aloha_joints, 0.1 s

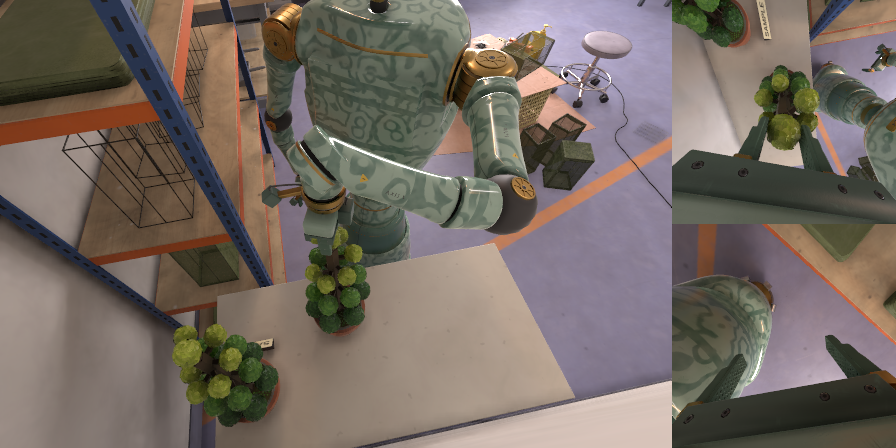R joints 3 24 -93 42 -2 -19 -76, 28 -285 500, 0 1 -100, -1 -100 -1, 110. L joints 92 26 -71 97 144 -138 -129, 456 105 1171, 0 -1 -100, -95 -30 0, 42. Torso joints 407. Base. Camera 726 303 1715, -46 -31 -83, -49 87 -5
[1.611, 0.458, -1.236, 1.695, 2.505, -2.413, -2.253, 0.39, 0.056, 0.426, -1.617, 0.726, -0.033, -0.338, -1.322, 1.00, 0.407, 0.000, 0.000, 0.000]

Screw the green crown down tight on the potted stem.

[1.610, 0.461, -1.236, 1.698, 2.505, -2.413, -2.254, 0.49, 0.056, 0.426, -1.617, 0.728, -0.033, -0.339, -1.322, 1.00, 0.407, 0.000, 0.000, 0.000]
